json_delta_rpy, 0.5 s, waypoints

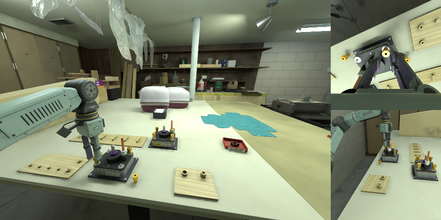R 682 82 93, 0 0 -100, 79 62 0, 22. Base. Camera 243 -35 378, 89 -36 -28, -37 -93 0

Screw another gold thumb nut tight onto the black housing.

{"arm": {"position": {"x": 0.1, "y": 0.0, "z": -0.5}, "rotation": {"roll": 0.0, "pitch": 0.1, "yaw": -36.9}, "grip": 0.10}, "base": {"forward": -0.1, "left": -0.1, "turn_left": 0.0}}
